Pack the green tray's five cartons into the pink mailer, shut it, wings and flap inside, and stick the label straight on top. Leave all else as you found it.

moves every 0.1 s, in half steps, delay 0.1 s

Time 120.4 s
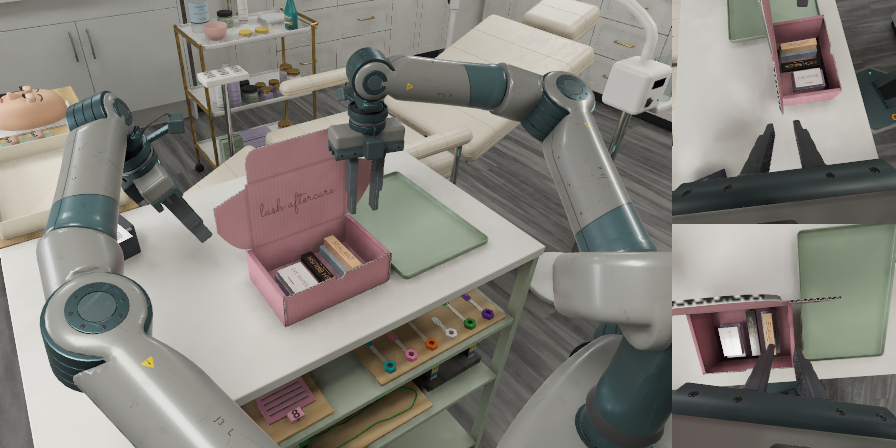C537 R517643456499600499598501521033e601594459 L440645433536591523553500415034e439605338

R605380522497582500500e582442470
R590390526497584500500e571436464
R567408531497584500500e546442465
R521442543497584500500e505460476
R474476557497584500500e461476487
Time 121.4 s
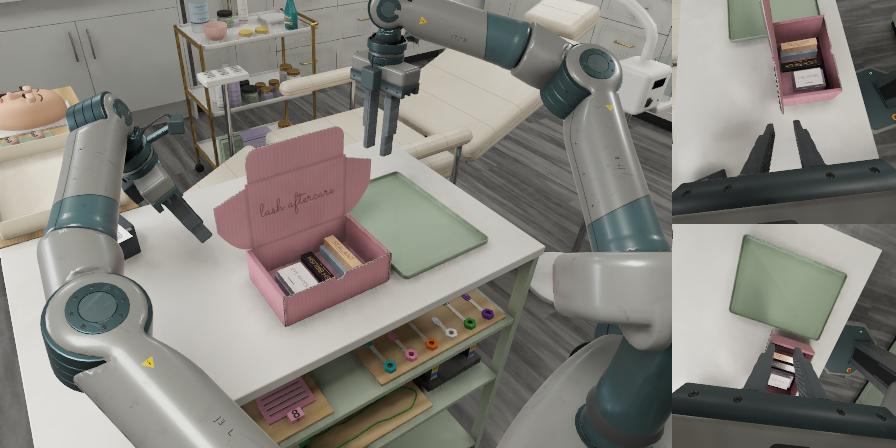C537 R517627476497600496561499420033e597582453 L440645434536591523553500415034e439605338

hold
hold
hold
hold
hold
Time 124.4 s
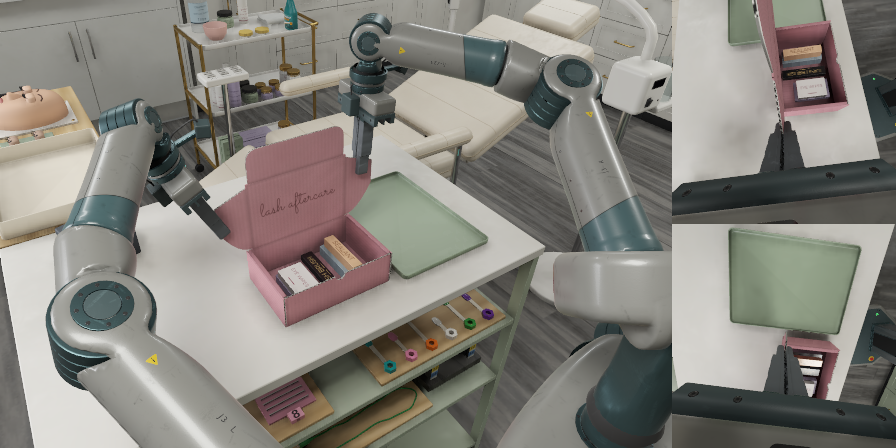C537 R512641478495600497546500411002e597587455 L449650437534591525560500420002e437605336

R503498483500544500500e503486492 L518498484501456499500e478478450
R503498483500546500500 L518498484501456499500
R502498482500546500500 L519498485501456499500
R502498482500546500500 L520498487500456500500
R501498483499546499500 L519498488500456500500
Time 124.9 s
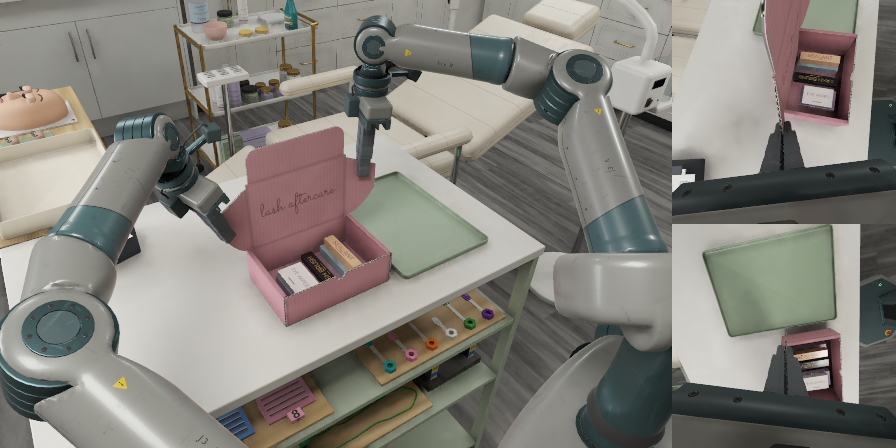C537 R513641475494600499517500401002e599584454 L452650434524591535582500442002e433599325

R499498482499546499500 L520498489500456500500
R499498482499546499500 L520498489500456500500e508464482
R499498482499546499500 L522498491500456500500e515458486
R498498480499546499500 L522498491500456500500e519456491
R496498481499546499500 L521498494500456500500e521458496
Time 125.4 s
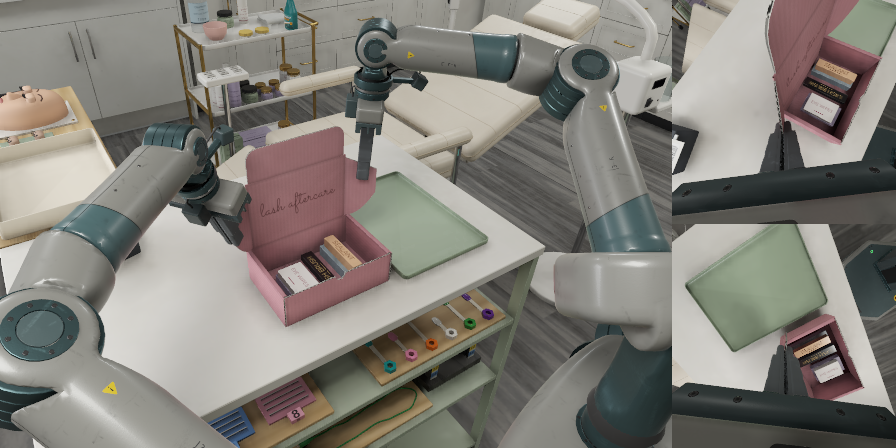C537 R513641473494600501485500401002e600582452 L455650433512591541596500471002e435591320

R496498481499544499500 L520498495500456500500e527458502
R495498483499544499500 L521498496500456500500e531458507
R495498483500544500500 L521498496500456500500e535458511
R492498483500546500500 L520498498500456500500e536460515
R492498483499546499500 L521498499500456500500e540460520
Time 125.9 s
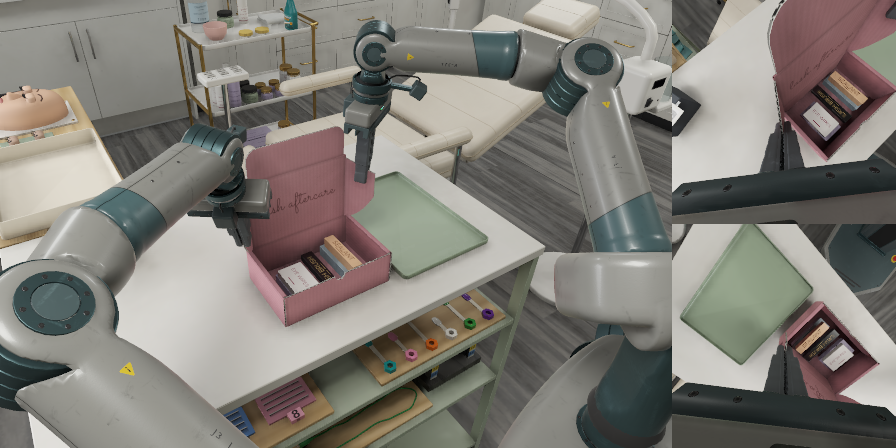C537 R513641470495600502458500409002e600579451 L459650432501590543600500498002e439584320

R491498484499546499500 L520498501500456500500e544460524
R491498484500546500500 L520498501500456500500e547462527
R492498483500544500500 L520500501501456501500e550462527
R492500483503544503500e492500500 L521500502504456502500e553464527
R494500481504544504500e497502500 L521502502507456502500e554464526
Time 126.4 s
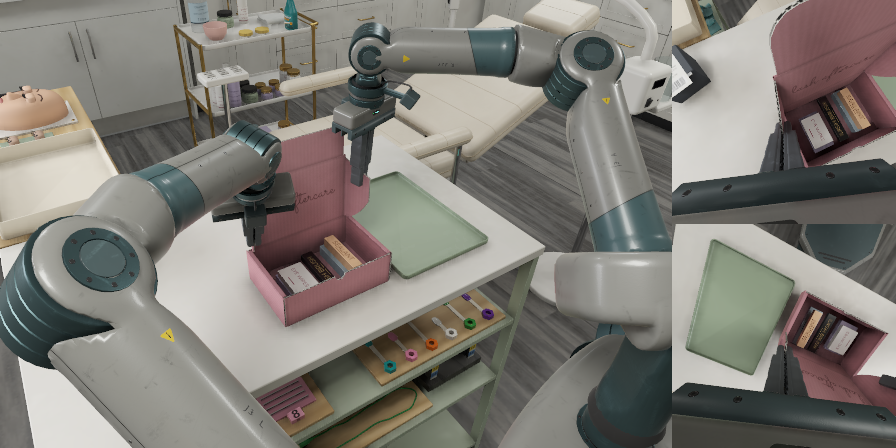C537 R511641467496600504430500429002e598575448 L463650433486590541595500532002e450573325

R494502479510542507500 L521504499511458503500
R498506477512538510500 L520508498515462508500
R504510472519530515500e533492497 L517512492522472512500
R510514469526520519500e547500503 L516516488529480517500
R514518468532512522500e552500503 L513520485533490518500e533472497
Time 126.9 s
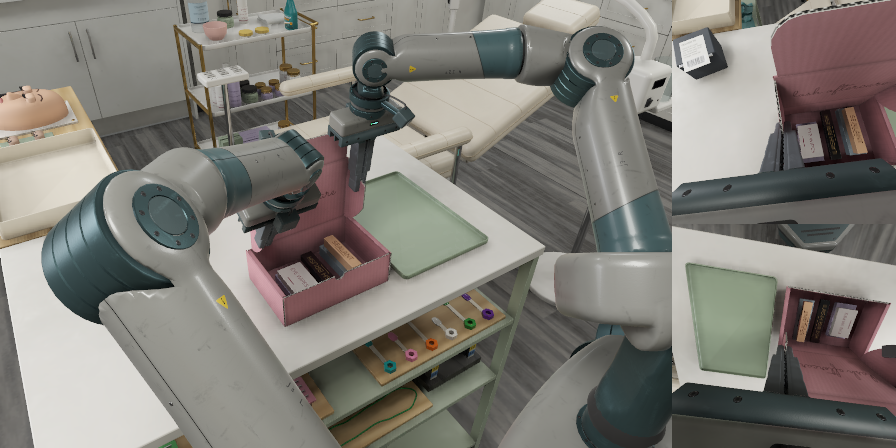C537 R511642463491598515414500450002e603574447 L467651433471584545583499556002e462564327

R517520468535504522500 L510522482536496521500e513490499
R518524469536498521500 L508524479535502522500e496506504
R517526471536492518500e541506503 L506526480533506524500
R518526475535490517500e534520512 L503524483530508524500
R518524478532488514500e525522515 L503522486526510522500
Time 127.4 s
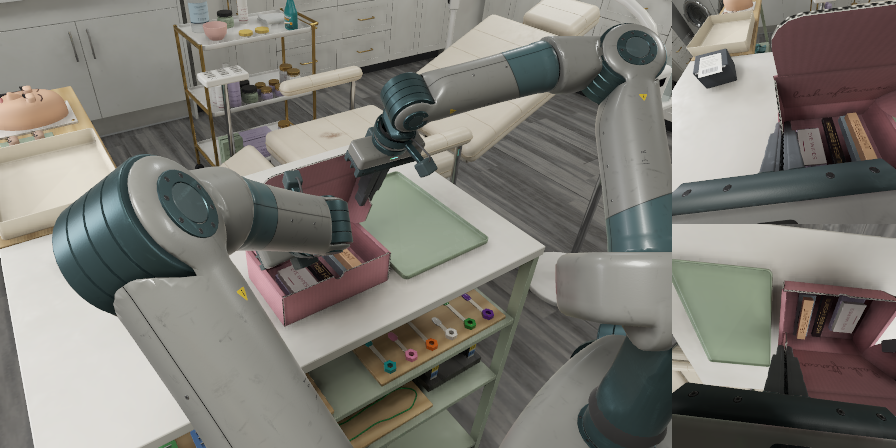C537 R514647458476589539413499450002e613574447 L469656430459565564583498556002e461564327

R513516485522490509500 L502514490518508516500
hold
hold
hold
R500500497500500500500
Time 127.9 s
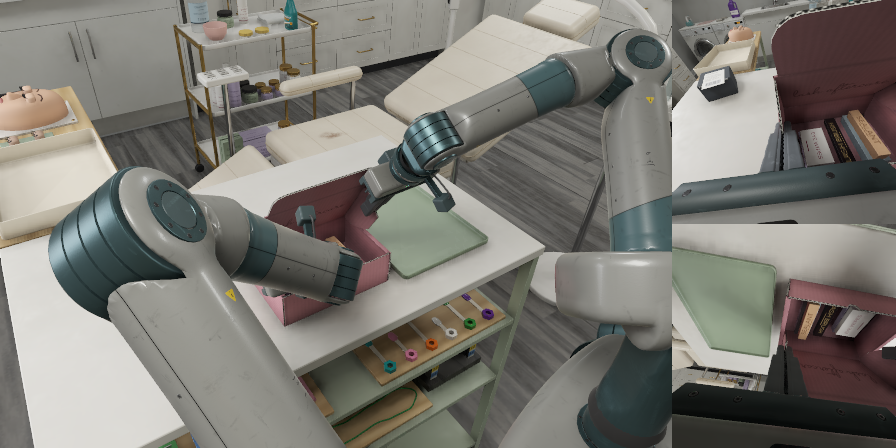C537 R516649456469582548416501446002e616575448 L469659428456554572585501552002e459567329

hold
hold
R500498497
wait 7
R500498497500500500516
hold
hold
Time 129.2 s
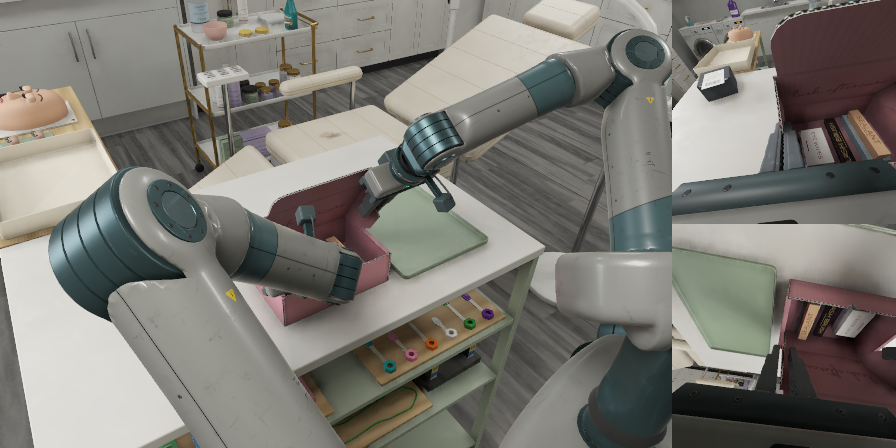C537 R516649456470582548416501446018e615575448 L469659428456555571585501552002e459567328

hold
R502492493
R508474482
R519454471
R535442470
R549442482
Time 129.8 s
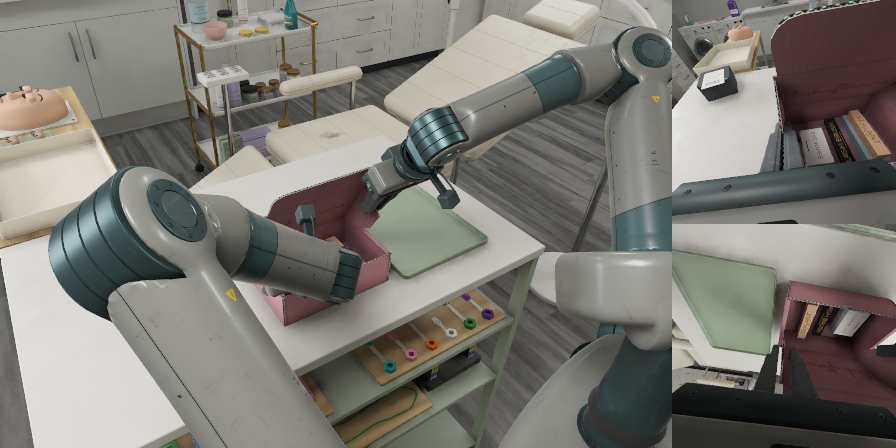C537 R518644453469582549416501445018e618573446 L469659428456555571585501552002e460567328

R562454511500498500500
R561462536500490494504e576548519
R539458551502470484500
R510448551502448473503
R484436548504432466500
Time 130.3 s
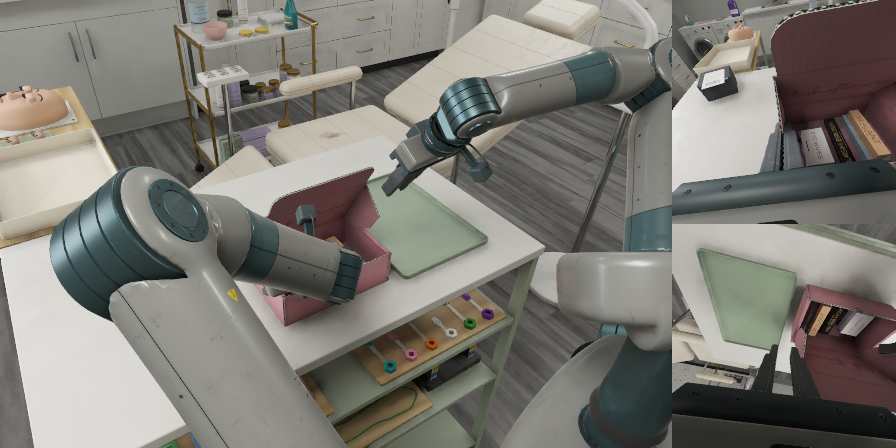C537 R527635459468584545424506435025e631580448 L469659428456555571585501552002e459567328

R470426544505426462504
R465424544507422463500
R459426538507422463505e438482501
R447438519507420463500
R430454492507420461507
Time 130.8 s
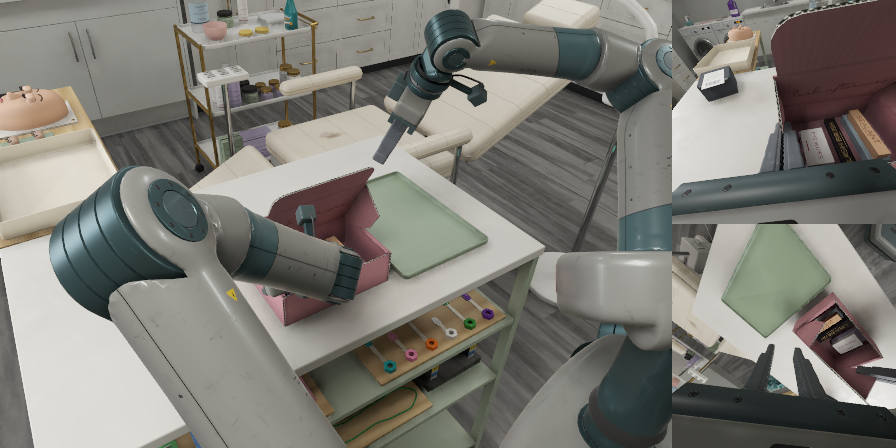C537 R520621468471591531472523407034e622578449 L469659428456555571585501552002e459567328

R405476454507420461500
R386494426507422461506
R377506407507422463500e340474475
R382512403505426465503e344480468
R405514411504438472500
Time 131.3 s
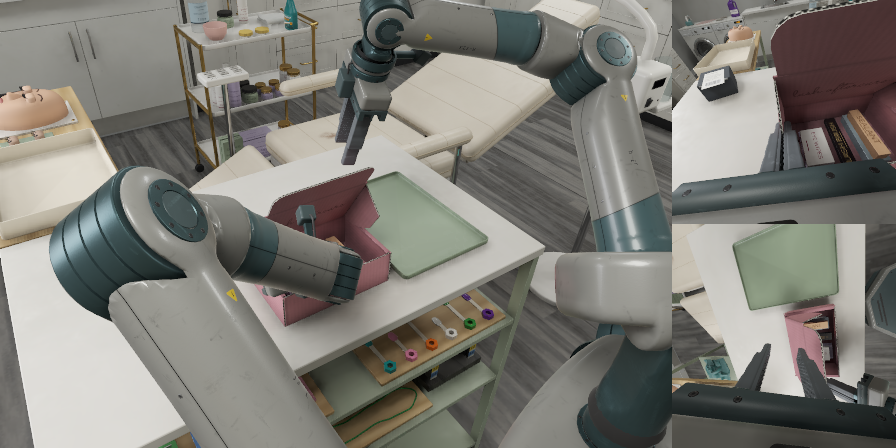C537 R499619455482596522531527409050e594572445 L469659428456555571586501552002e460567328

R437520422502454479500
R477530431495472483500
R505542441488486487500
R517554451481496488500
R517566462478500488500
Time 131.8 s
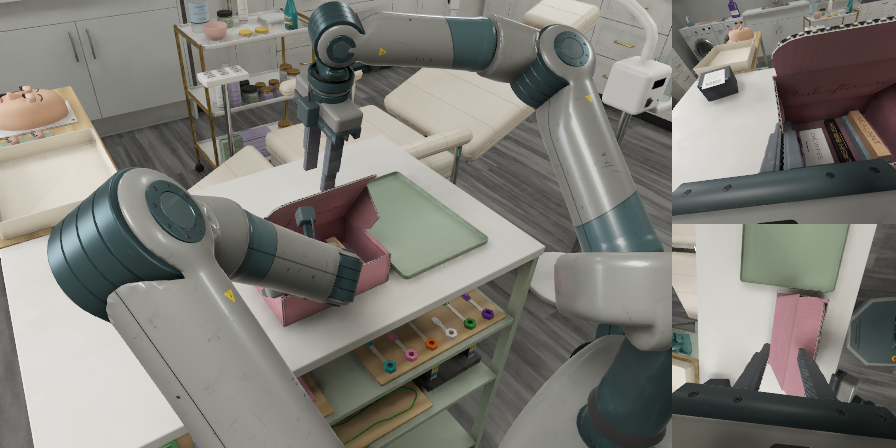C537 R493625442491598515552518417049e582573443 L469659428456554572585500552002e459568329

R512576478478500488500
R504578493478500488500
R494572508481500488500e470546523 L501496499
R488564519486502491489
R487548521504502502500
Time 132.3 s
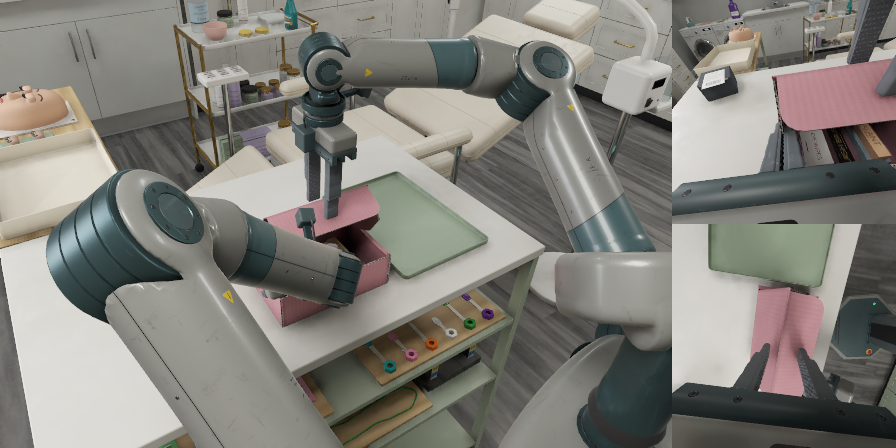C537 R493639441499600501554501416050e578581447 L469659428456554572585500552002e459568329

R488532519522502515479
R492522515533500521500
R495518513533500521500
R495514510522500515500
R497510506512500507500
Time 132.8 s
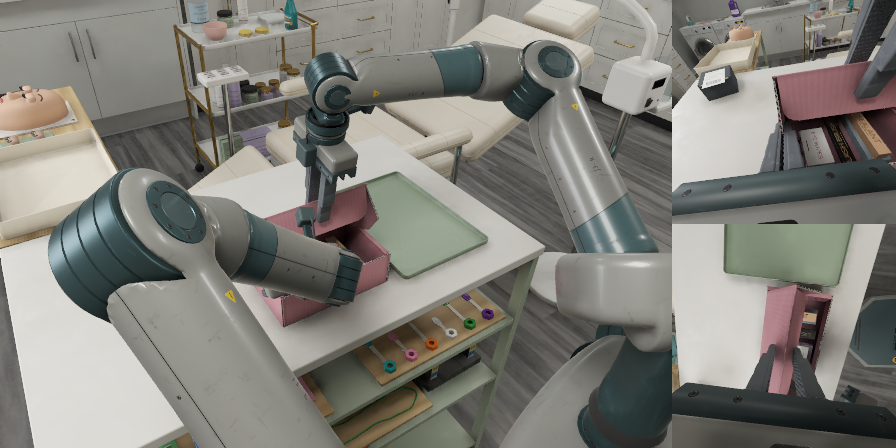C537 R491642444488598518552522417030e582579448 L469659428456555571585501552002e460567329

R498506504
hold
hold
hold
L501496499501502501514
hold
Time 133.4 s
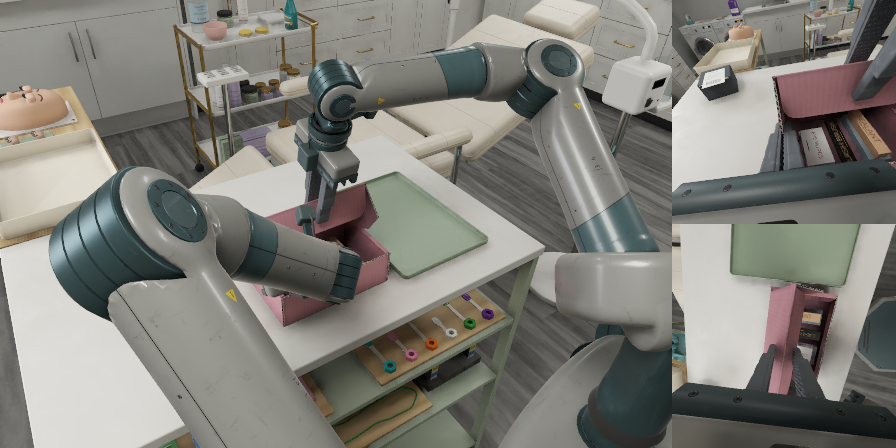C537 R491643444487597520552524418030e583579448 L469659428456555571585501552011e460567329

L503498497
hold
L503496494
L515482475
L528464454
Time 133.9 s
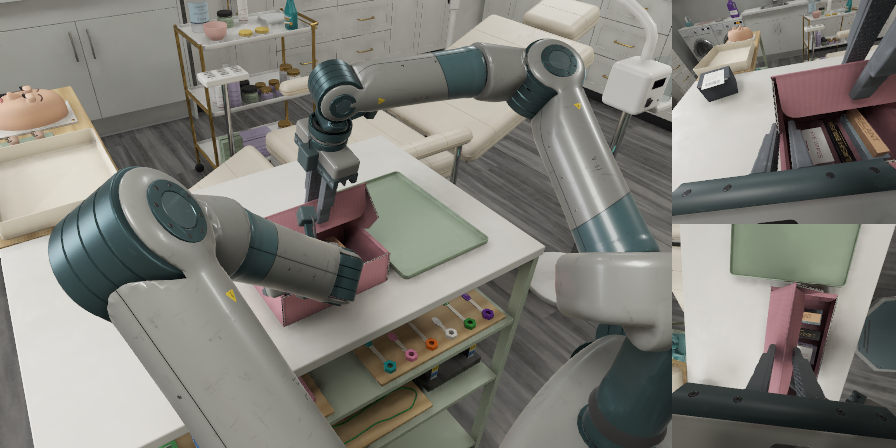C537 R491643444487597520552524418030e583579448 L470658427456554572586501552016e460566328

L538450435e523454454
L532448426e522450441
L495458422e494464423
R503504500504500502500 L450470421e459486404
R507514493514502509500 L409484421e410522387
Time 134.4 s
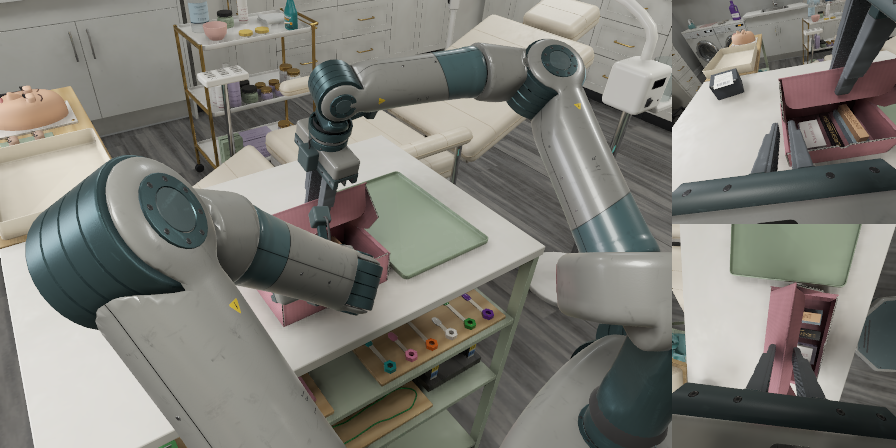C537 R491643444487597520552524418030e583579448 L472650414456554572586501552016e460558315

R512524483526502516500 L391492427e388550380
R516532476536502521500 L393500447496502504500e389570399
R518536475540500523500 L405504471493504512503e415566429
R518540475542500524500e509476483 L421506497485508522500e439556467
R519542477540500525500e495480483 L432506515481512532503e462540495
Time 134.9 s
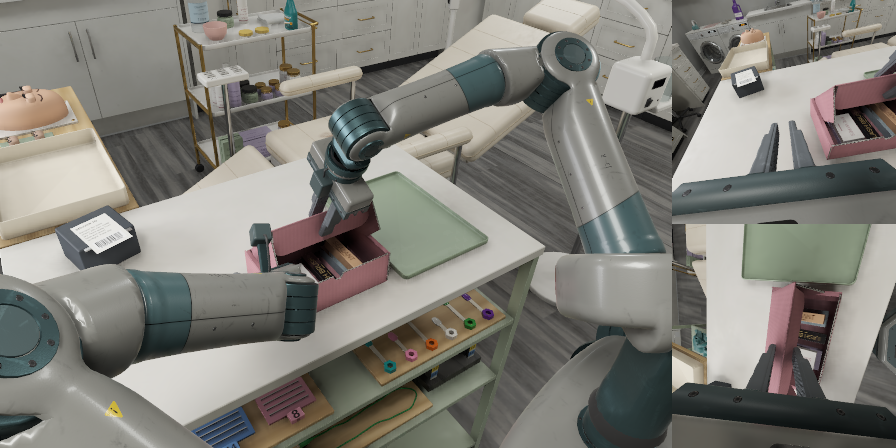C537 R493648440474587542546549426030e587575446 L452649404455555571587507549019e442569296

R518544478540500525500e479484484 L438508528476516536500e471538516
R515546481539500524500e462492483 L438510536476516539503e481532526
R515546484539500524500 L438512542475516540500e479538533
R512544483533500521506 L438512545475518540500e483536538
R510532485511498509500 L438512545475518540500e479542536
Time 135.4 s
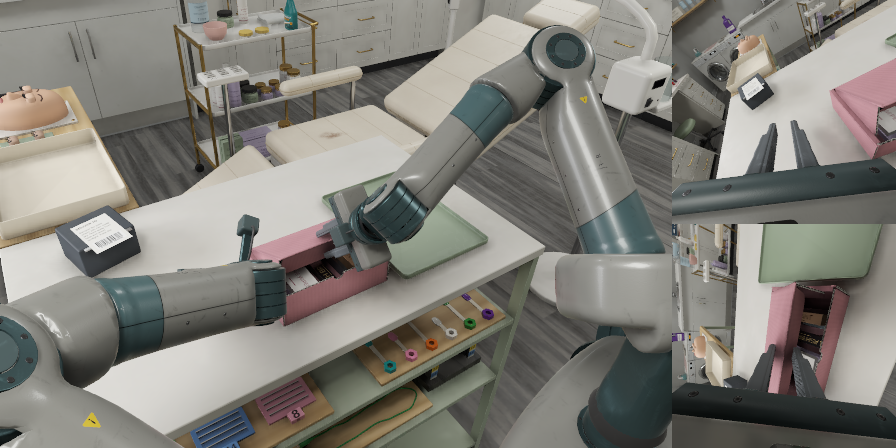C537 R496657437461566564535575444037e580573442 L439652411449554567586537535025e437576300

R510518485488500493506 L439510546475518540504e486534538
R510508485469500482500 L441510545475516540500e490532542
R512502486461500476505 L439510546475518540500e489536541
R510502485457500475500 L436514549475518540500e486542541
R509500486457500475505 L430516551475518540505e483550540
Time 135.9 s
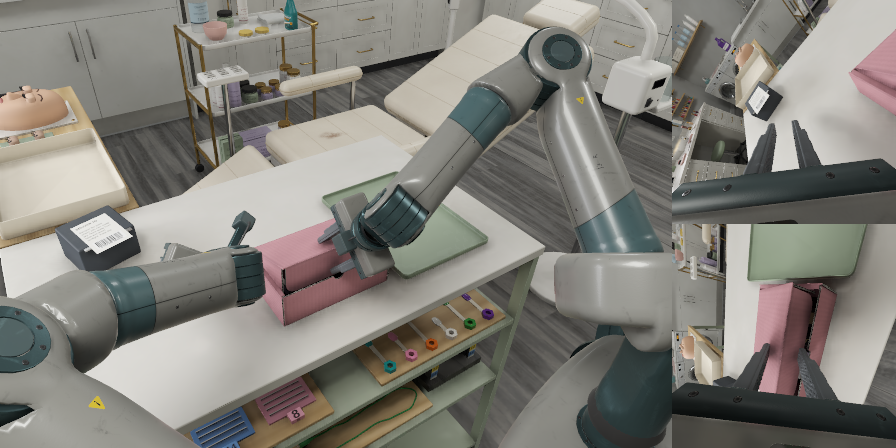C537 R498660434468579552542561433050e584573444 L426654420443552564575564515029e435582307

R508502485457500475500 L427520554475518540500e482554542
R508504485457500475504 L426520556475518540500e482558542
R509508483457500475500 L426520556475518540500e484558542
R509508483456500476500 L426520556475518540503e484562542
R509514483456498476500 L426520556475518540500
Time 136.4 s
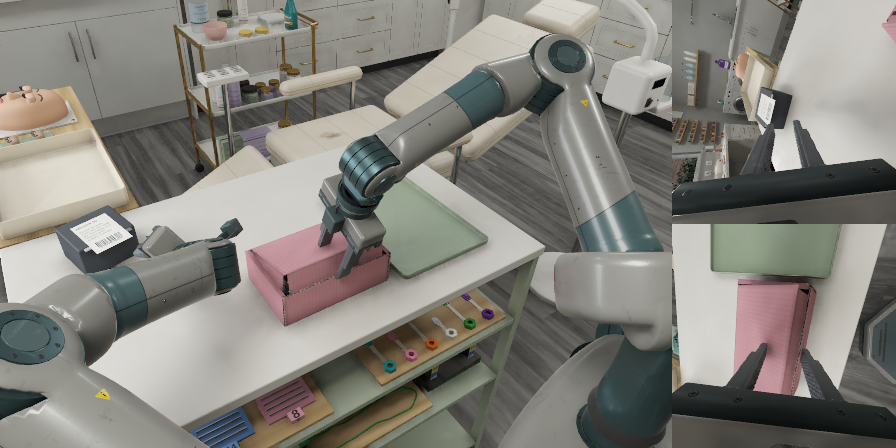C537 R499661431484595526550531419060e586578448 L411659432437547562555583493037e431593315

R509520486457498475500 L426520556476518539500e496552545
R506530489461500476500 L429520553478516537500e496554542
R504536493468500481503 L438518547479514533500e493558537
R503528494479500487500 L458512531486510524500e492546524
L478504515
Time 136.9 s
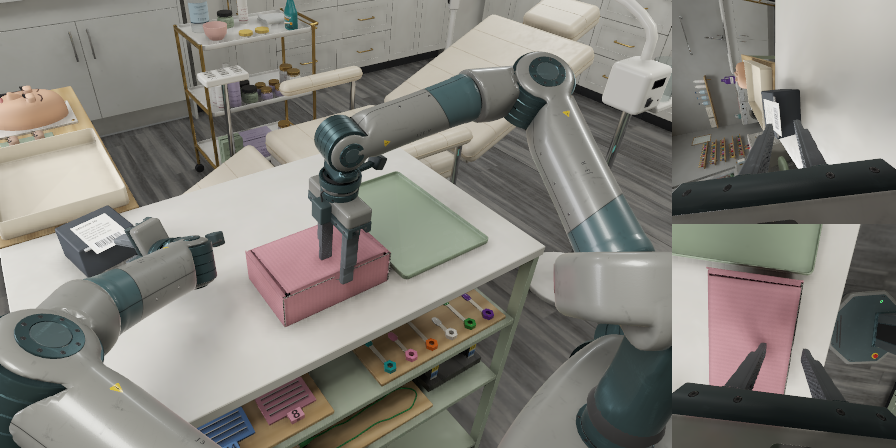C537 R500666430499600501553502415063e582587452 L397663442433542561533591474037e430603322

hold
hold
hold
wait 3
R501498499500500500497 L499498501
R501476501 L485498514
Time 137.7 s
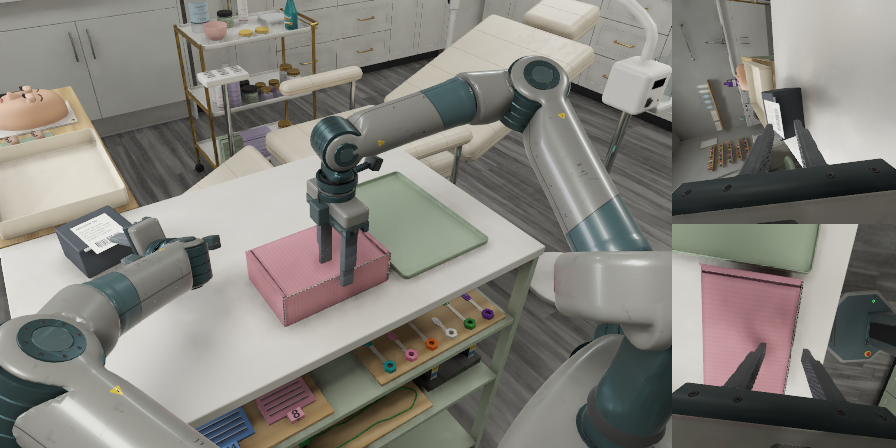C537 R500666430500600500553500415062e582587453 L396663443433541562530591473037e430604323

R497452508500500500476 L469498529
R479434536 L458498540
R460432562500500500477 L456498541
R446438586e457500486 L468498530
R440444594501500499485
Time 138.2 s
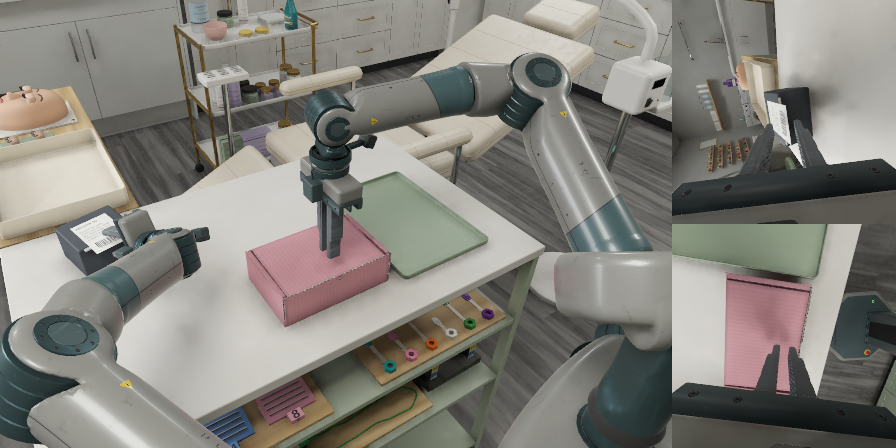C537 R495655438500600499553500415015e579586451 L389664450433541562530591473037e431607327

R445450587
R454458573
R470472550
R485484528501500501500
R495494510
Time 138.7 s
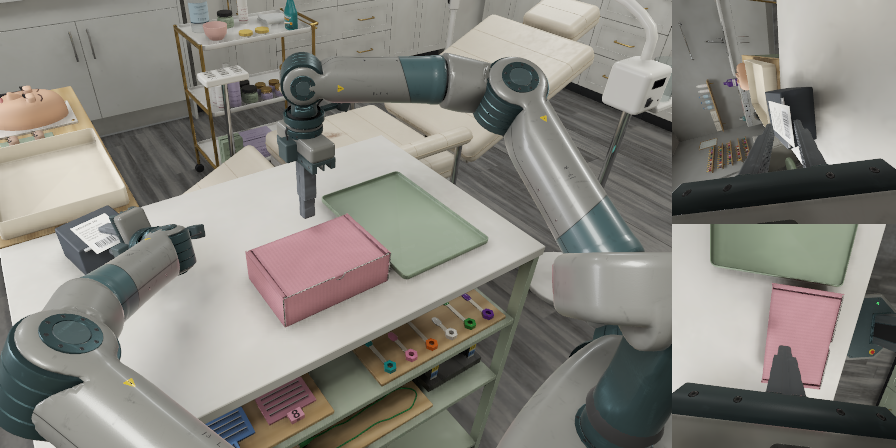C537 R486648452500600499553499415000e571587448 L388663450433541562530591473037e431607328

L501498499500500500464
hold
L500498497
hold
hold
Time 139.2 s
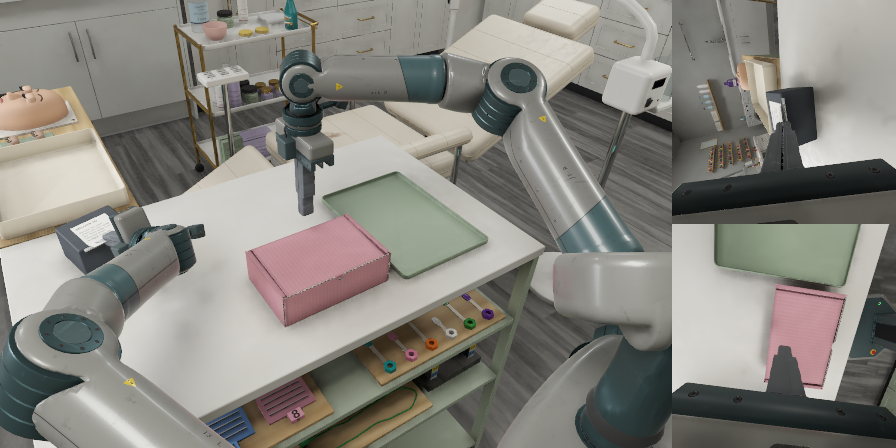C537 R486648452500600500553500415000e571587448 L388663450433540562530591473000e431607328

hold
hold
hold
hold
hold
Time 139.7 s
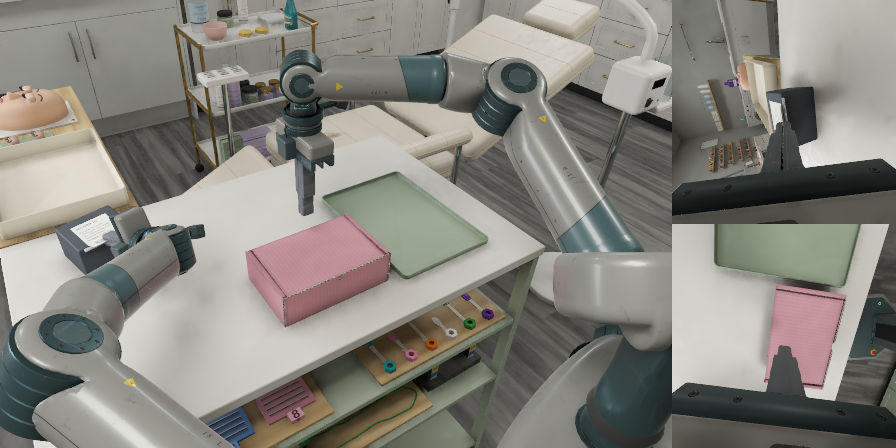C537 R486648452500600500553500415000e571587448 L388663450433540562530592473000e431607328

L503476497e507484502
L504450496e510470499
L504424496e513458493
R503498497 L507416493500500500500e514456492
L517418492e514456492
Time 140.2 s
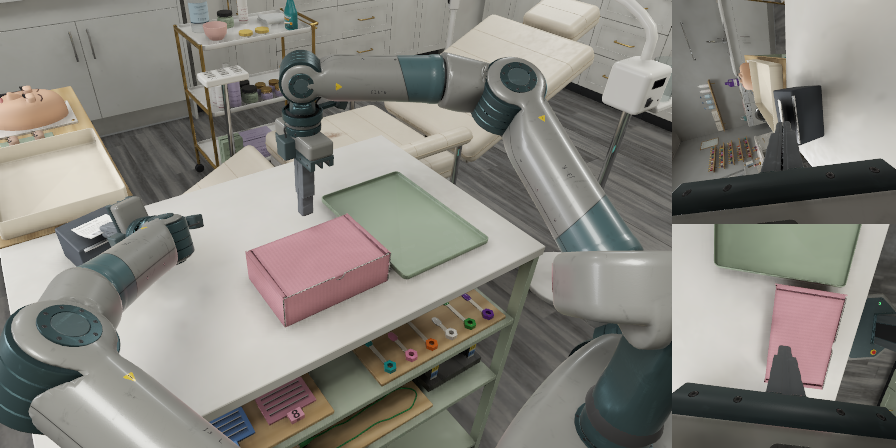C537 R486648452500600500553500415000e571587448 L388654450433541562530591473000e433601326

L533428491e516458493
L567448489501504501500e513462491
L598470485501508501500e512468489
L624486480501510501500e512472492
L638496478501510501500e513476499
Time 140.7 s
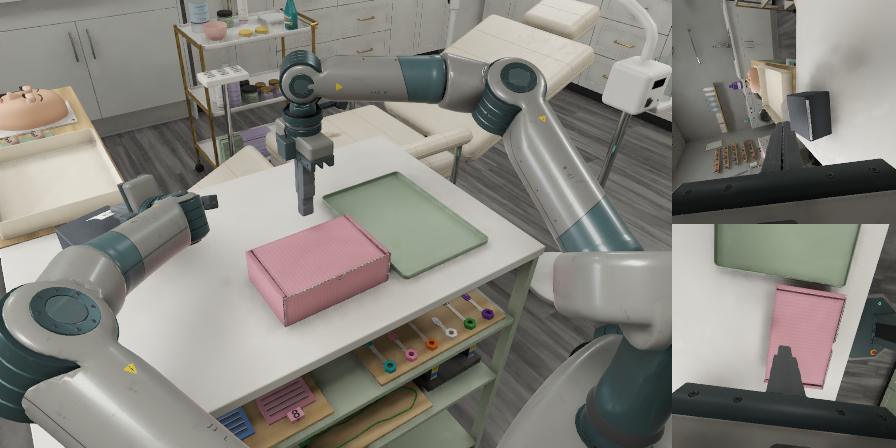C537 R486648452500600500553500415000e571587448 L402645448435540564529592472000e435593323

L645500476501510501500e515478508
L649504478501510501500e519480515
L649504478503510503500e523480522
L649506478501510501500e529482528
L649504478501510501500e531482534
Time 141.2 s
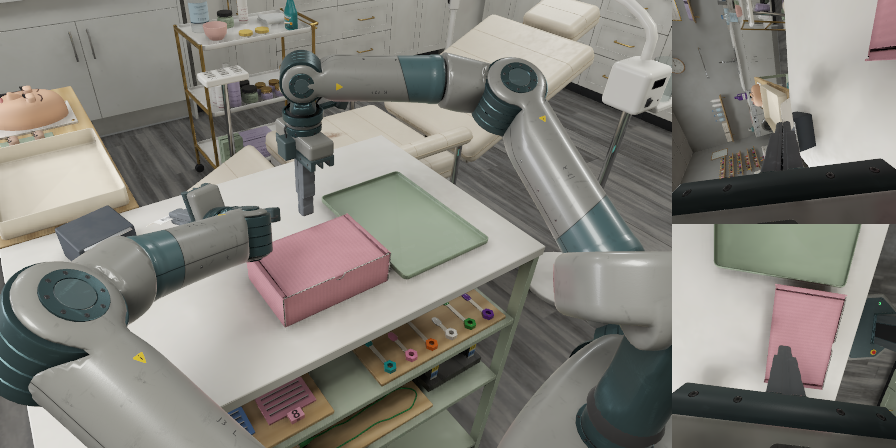C537 R486648452500600500553500415000e571587448 L431646444439538569525592472000e439588325

L648504477501510501500e537482539
L646504478501510501500e542480542
L648504477503510500500e548482548
L648504477501510501500e553484554
L648504477503510503500e559484557
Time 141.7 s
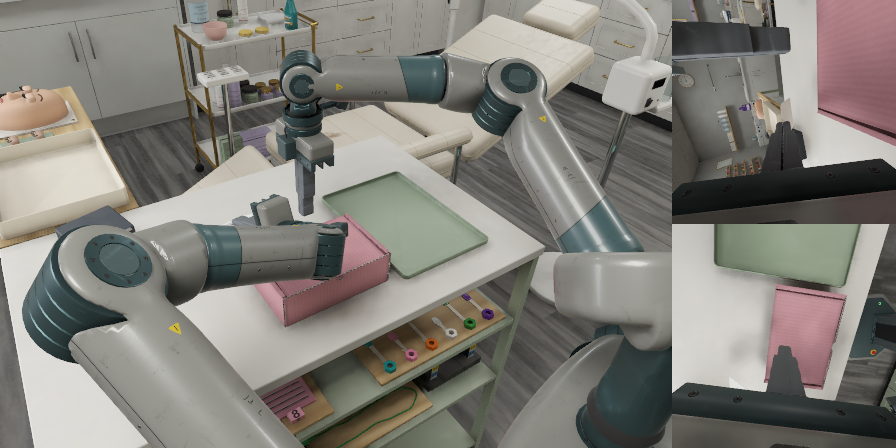C537 R486648452500600500553500415000e571587448 L461647440444537574523593471000e448584334

L648504477503510503500e562486560
L646504478501510501500e570488563
L641504478501510501500e573490560
L629504480501510501500e572492556
L591504483
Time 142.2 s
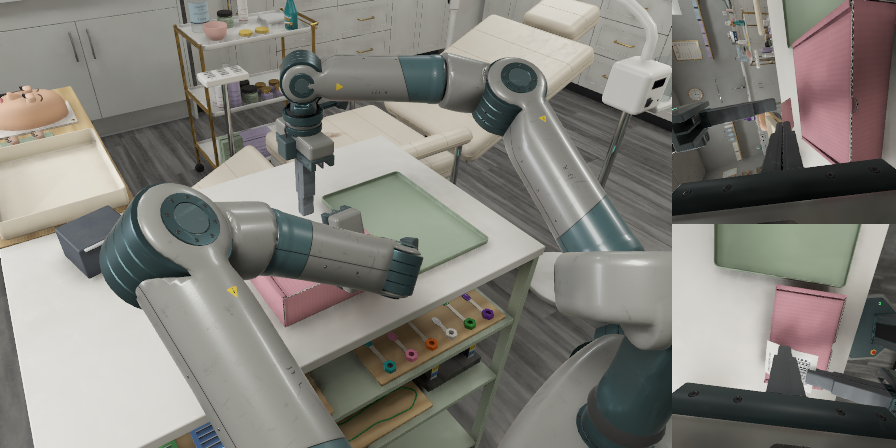C537 R486648452500600500553500415000e571587448 L490648436448535578519594471000e462580346

L551500490
hold
L504498496
hold
hold
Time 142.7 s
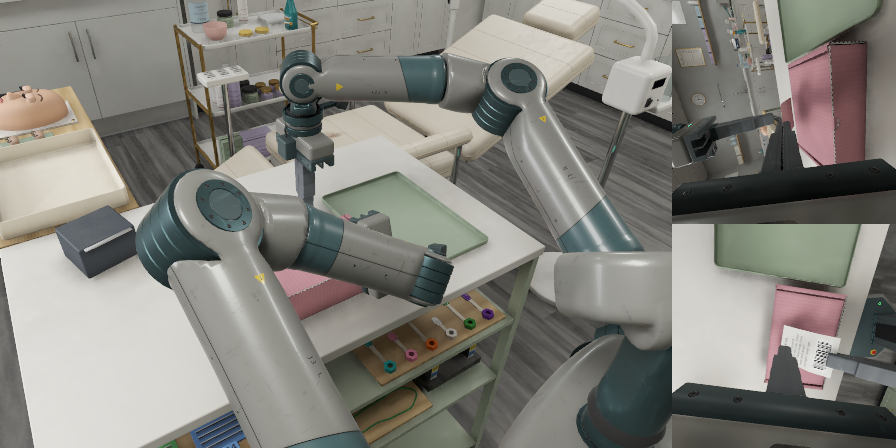C537 R486648452500600500553500415000e571587448 L496648436450534579518594471000e466580349

R502516496 L500518497506500503500
R502534496 L500536497511500506500
R500550497 L502552496515500508500
R500556500 L502554496517500509500
R500554497 L503550494
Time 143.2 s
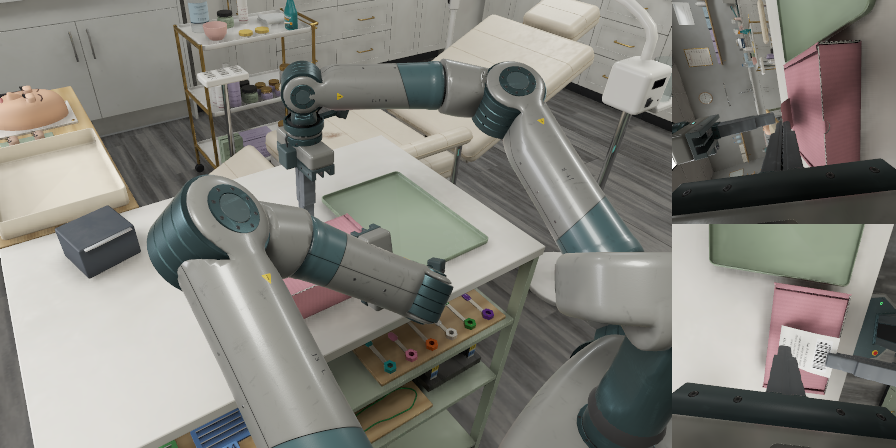C537 R486654452500600500553500415000e571589450 L496654436449529581516596476000e467584353

R502550496 L504542493e513536532
R502544496 L503532492
R500536497 L502522493
R500530497 L500514494
R500524497e494510503
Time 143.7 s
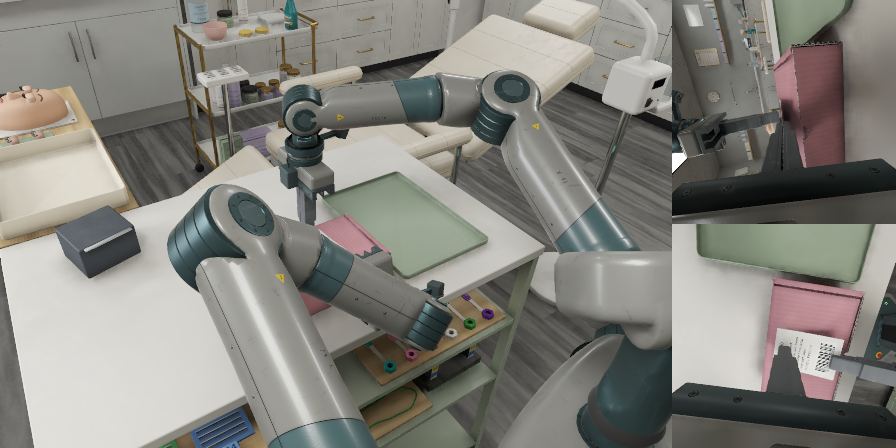C537 R486664452500600500553500415000e571594453 L497662435448524582513597480000e470591360

R500514497 L500502497
hold
hold
R500504497
L500498497500500500500
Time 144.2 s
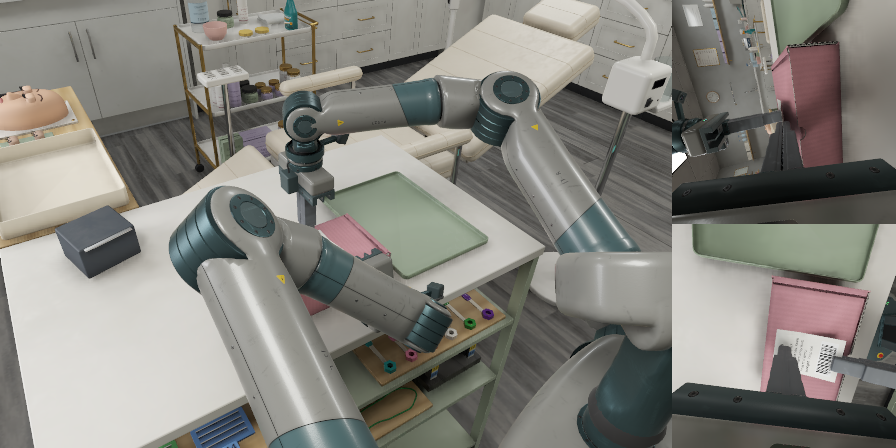C537 R486665452500600500553500415000e571594452 L497662435448524582513597480000e470592360

hold
L502494496500500500514
L505486490
L512484478
L523488460
L531494446
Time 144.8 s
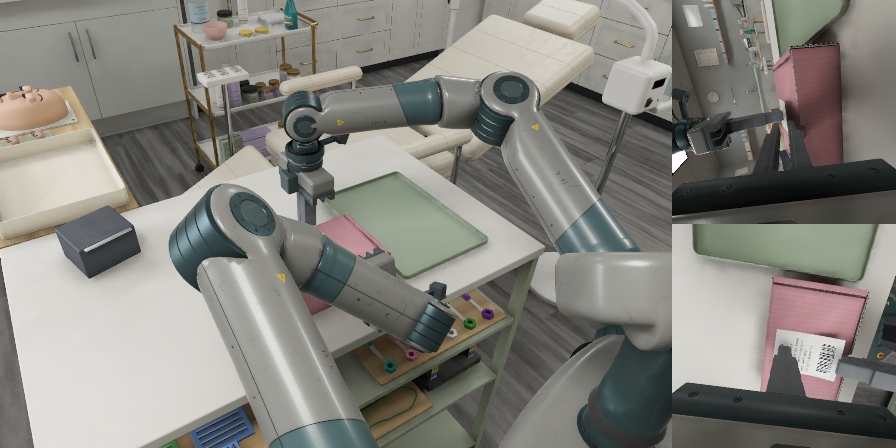C537 R486665452500600500553500415000e571594452 L498660432448524582513597480014e470591359

L537500438e525500515
L533514444500500500493e528510521
L522536463e523526528
L510550482500500500494
L500550497
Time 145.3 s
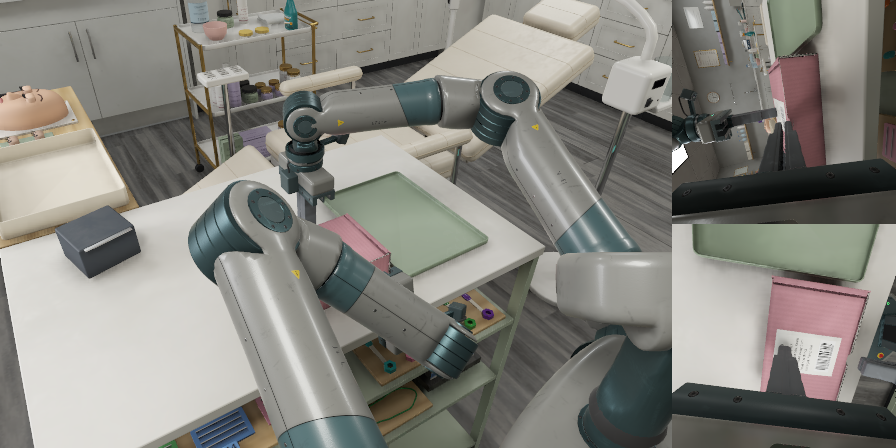C537 R486665452500600500553500415000e571594452 L504665423448524582513597479000e475593364

R502504496 L494538505
R503504492 L490524512
R509504480 L490512512
R521504464 L491506508
R530506450
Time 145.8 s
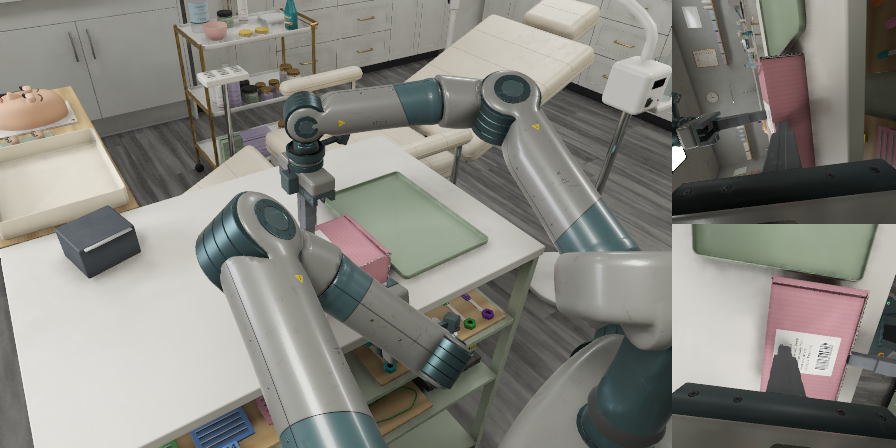C537 R487665450499600500553501415000e572593453 L503670425448524582513597479000e475598366

R536506442
R537506438
R537506438
R538506435
R536506436e517486498
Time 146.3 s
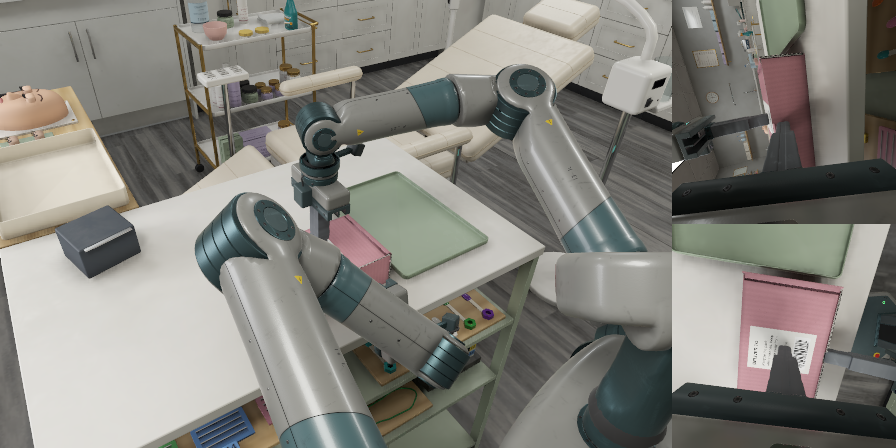C537 R494666440499600501553502415000e578591453 L503670425448524582513597480000e475598366

R531504446
R521504464
hold
L500498500
hold
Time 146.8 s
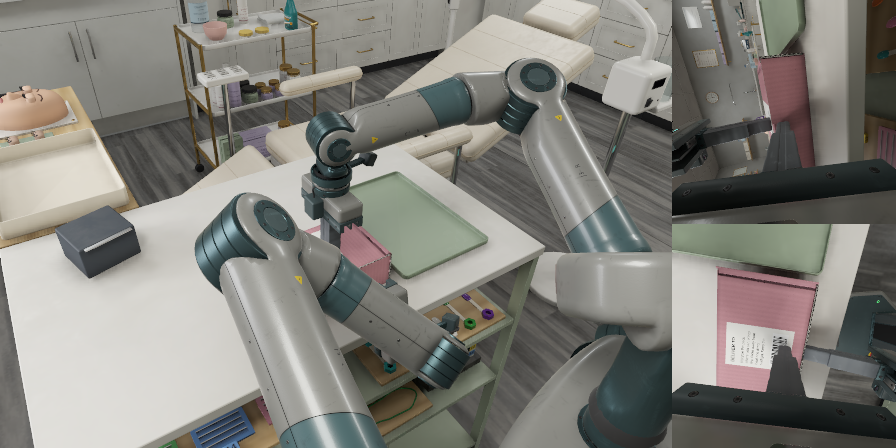C537 R498666434499600501553501415000e580588453 L503670425448524582513597479000e474598366

hold
R503474494
R510446499499500499510 L500496497500500500510
R531422515 L508486479500500500507
R556418533500500500520 L511472457500500500532
R583428548 L491460437e484468474
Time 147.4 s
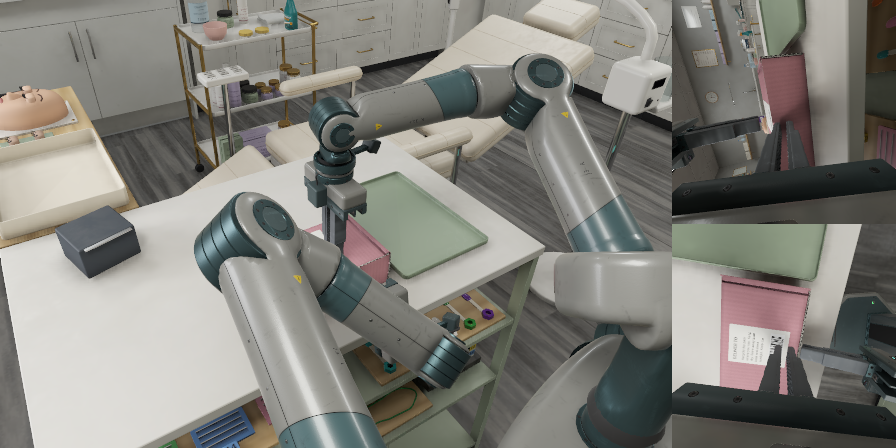C537 R501657436500600500553500415020e585585452 L503669423448525582513597479016e475597365

R599438558500500500511 L461454432501500501534e472446455
R605446563 L444456437e461440444
R607450564501500499511 L442462447e458448443
R608452563 L460476466500498500500
R608452563500500497508e596510503 L478486482
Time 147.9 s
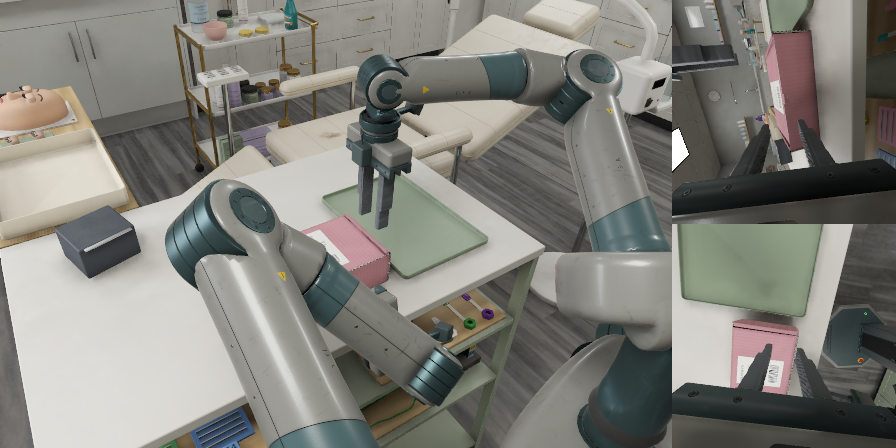C537 R522646449499600500553500416042e607586455 L495661412448524582513597480050e468587356

R603456560e588510500
R590460552
R561472533 L499498496
R531484515
hold
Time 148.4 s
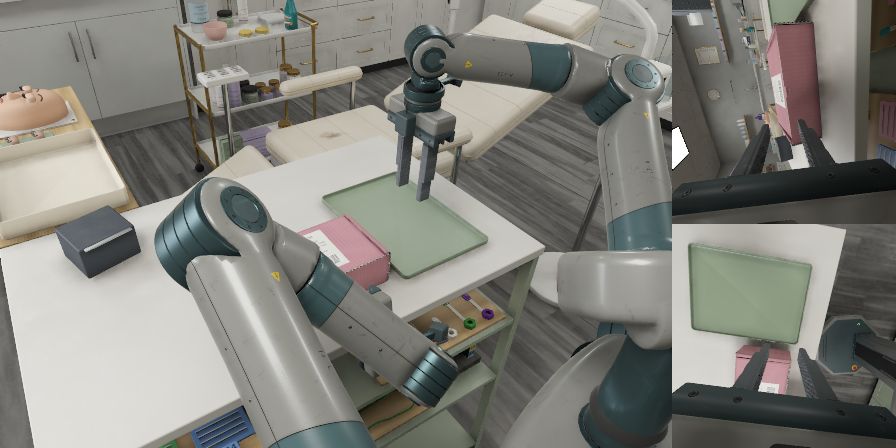C537 R538639459500600499554500416050e621588455 L494661411448524582513597480050e468586355

hold
hold
hold
hold
L501470499e516454476
